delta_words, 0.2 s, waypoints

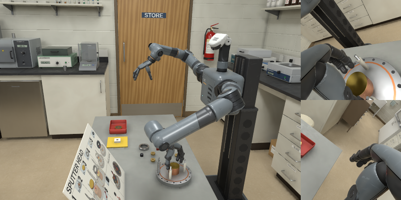R -47 391 1618, -1 100 1, -99 0 -10, 96, tips 17 -13 122, 29 106 123, 6 107 125, -18 107 121. L 118 612 894, 5 100 -2, -72 2 -70, 63, tips 17 -7 124, 27 -87 125, 6 -86 125, -13 -40 66. Base. Camera 681, 1 33 95, 100 -2 0

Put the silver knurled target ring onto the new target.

R right 0 tipaway 0 L left 1 up 27 away 2 tipaway 0 open 1t500501500i500500500m500500500r500500500 B500500500
